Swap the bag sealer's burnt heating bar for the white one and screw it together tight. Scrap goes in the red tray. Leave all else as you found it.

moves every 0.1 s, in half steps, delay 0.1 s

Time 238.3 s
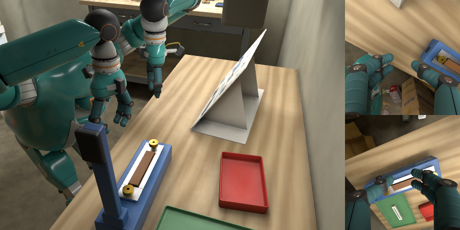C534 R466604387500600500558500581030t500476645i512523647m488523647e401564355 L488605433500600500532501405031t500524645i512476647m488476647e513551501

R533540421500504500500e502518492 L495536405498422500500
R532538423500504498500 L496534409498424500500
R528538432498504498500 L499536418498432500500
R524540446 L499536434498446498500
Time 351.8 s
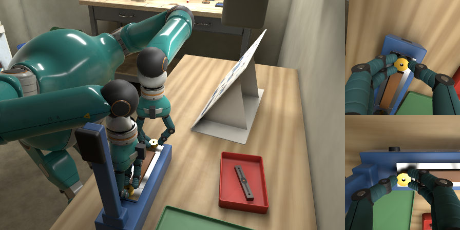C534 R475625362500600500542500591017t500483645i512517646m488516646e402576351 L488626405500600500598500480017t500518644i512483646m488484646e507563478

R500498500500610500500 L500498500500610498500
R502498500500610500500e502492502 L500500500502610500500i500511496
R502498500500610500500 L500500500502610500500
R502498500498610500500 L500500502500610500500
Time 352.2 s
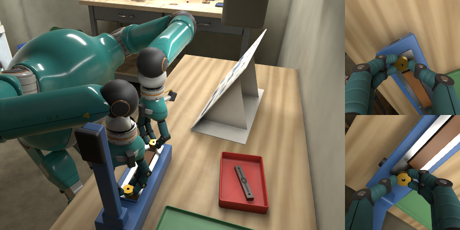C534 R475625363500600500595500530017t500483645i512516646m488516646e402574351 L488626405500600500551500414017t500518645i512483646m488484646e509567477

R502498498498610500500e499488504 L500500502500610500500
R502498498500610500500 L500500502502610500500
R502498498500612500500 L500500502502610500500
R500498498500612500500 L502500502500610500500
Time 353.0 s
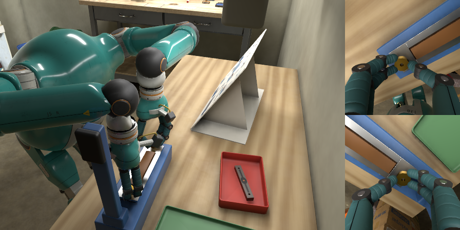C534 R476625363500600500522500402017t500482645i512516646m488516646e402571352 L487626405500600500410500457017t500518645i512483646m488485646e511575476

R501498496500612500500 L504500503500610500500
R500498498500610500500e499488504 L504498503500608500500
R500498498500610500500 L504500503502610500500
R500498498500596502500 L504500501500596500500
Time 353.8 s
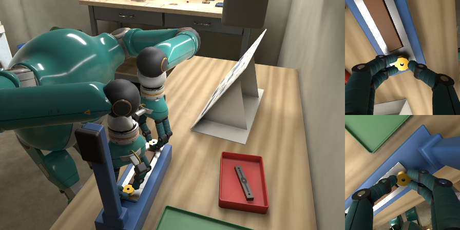C534 R476625363500600500418500443017t500482645i512516646m488516646e402569353 L487626405499600500426500567016t500518645i512483646m488485646e512578476

R498496498t500511496i500492498m500493498 L502498500t500490497i500507498m500505498
R500496498500498500500t500503499i500498499m500498499 L502498500500498500500t500498500i500502500m500501500
R500494500500486500500t500499500i500501500m500501500 L502496500500486500500t500501500i500499500m500499500
R498494500500454500500t500498500i500502500m500502500 L502496500500452500500t500502500i500498500m500498500
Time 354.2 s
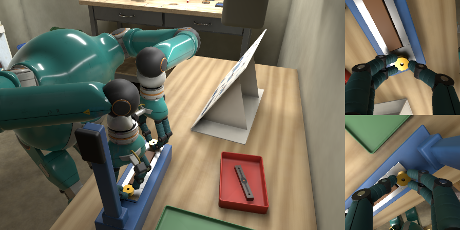C534 R476625363500600500419500442018t500481646i512517647m488517646e402569353 L487626405500600500425500566018t500519645i512483646m488485646e512578476

R498494500500424500500t500497500i500503500m500504500e500500500 L500496500500422500500t500503499i500497499m500496499
R500498500500410500500t500495500i500505500m500505500 L498496498498410500500t500503499i500496500m500496500
R500500500500408500500i500505500 L500498498498408498500i500497500
R498502500500408500500m500503500 L500502500500408500500t500501500i500498500m500496500
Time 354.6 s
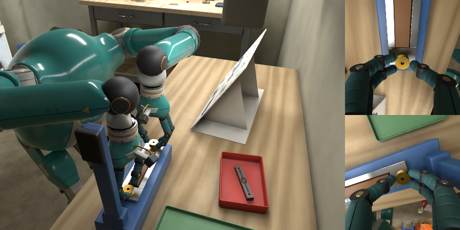C534 R476624363500600500463500407026t500477646i512520647m488521646e402570353 L487625405500600499401500515025t500523645i512479646m488481646e512576476

R498502502500408500500e500500500 L500502500500408500500t500501500i500498500m500496500
R500500502500408500500 L500500498500408500500t500501501
R500498500500408500500m500501500 L500498500500408500500m500498501e495482503
R500500498500408500500 L498500500498408500500
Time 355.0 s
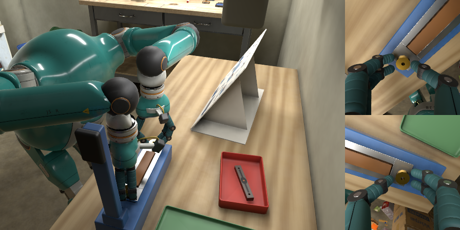C534 R476624363500600500531500405031t500475646i512523647m488523646e402571352 L488625405500600500415500448029t500524645i512477646m488477646e511573476

R500502500500408500500t500506499i500495500m500495500 L500500498498408500500t500495500i500504500m500504500
R498504500500408500500m500495500 L500504500500408500500m500505500
R498506500500420500500t500506500i500495500 L500504500500420500500t500495500m500505500
R500504500500456500500t500505500i500495500m500495500 L500502500500456500500t500501500i500504500m500505500
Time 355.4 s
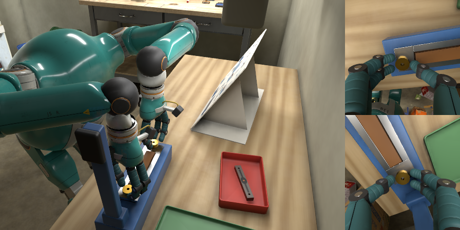C534 R475625363500600500584500446023t500480645i512519647m488520646e402573352 L487626405500600500467500406024t500521646i512480646m488480646e510571476

R500500498500500500500t500499500i500495500m500495500e500494502 L502500500500500500500t500501500i500504501m500505500
R502500498500552500500i500499500m500499500e499490504 L502500500500552500500m500505500
R502500500500590500500t500508497i500496498m500497498 L500502500500588500500t500499500m500501500
R500500500500604500500t500518493i500492496m500492496 L500502500502604500500t500492497i500504498m500505498e502510498
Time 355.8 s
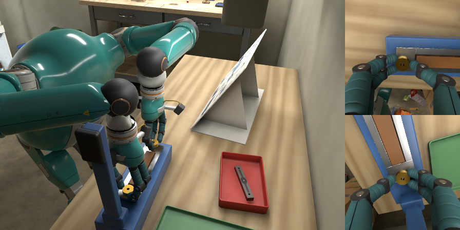C534 R476625363500600500576500435020t500479646i512516647m488517647e402572352 L488626405500600500454500411021t500522646i512484647m488484647e511572476

R500500500500592500500t500523490i500485493m500485494 L500500500502594500500t500485495i500508496m500508496
R500498498500552500500i500485494 L500500500500552500500t500480492i500513494m500513494
R500498498 Lt500480491m500514494
L500498500500502500500t500479491i500513495m500515494
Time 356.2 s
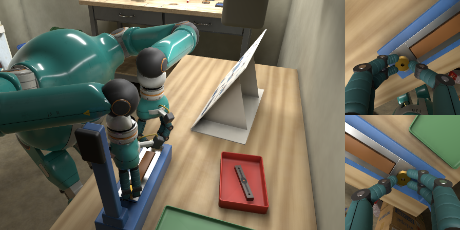C534 R475625363500600500533500405016t500482645i512515646m488515645e402572352 L487626405500600500415500447016t500519645i512486645m488486646e511573476

hold
hold
R500498498500532500500 L502498500500534500500
R500498498500562500500 L502498502500570500500
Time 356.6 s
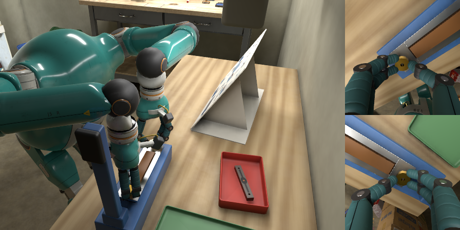C534 R475625363500600500530500405016t500482645i512515646m488515645e402572352 L487626405500600500413500450015t500518645i512486645m488486646e511573476

R500498498500572500500 L502498502500582500500
R500498498498568500500e499490504 L502498502500578500500
R500498498498544500500 L502498500500548500500
L502498500500518500500
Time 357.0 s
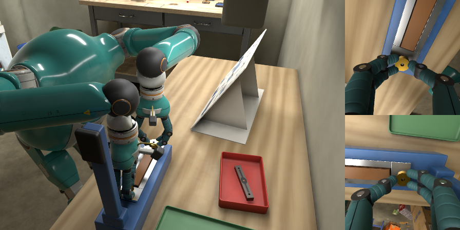C534 R476625363500600500480500402016t500482645i512515646m488515646e402571353 L487626405500600500400500505015t500518645i512486646m488486646e512576476

hold
hold
R500498498500502500500 L502498502500526500500
L502498502500550500500
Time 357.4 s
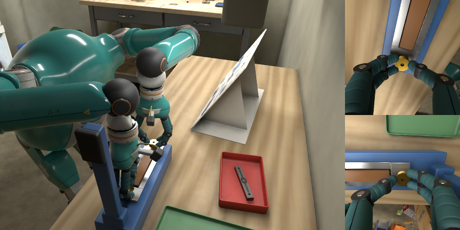C534 R476625363500600500478500402016t500482645i512515646m488515646e402570353 L487626405500600500401500514015t500518645i512486646m488486646e512576476

L502498500500558500500
L502500500502554500500
L502500500500534500500
L502498500500514500500
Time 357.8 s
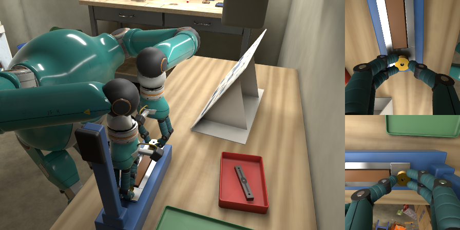C534 R476625363500600500478500402016t500482645i512515646m488515646e402570353 L487626405500600500412500547015t500518645i512485646m488486646e512578476

hold
hold
L502500500500520500500
L502500500500540500500
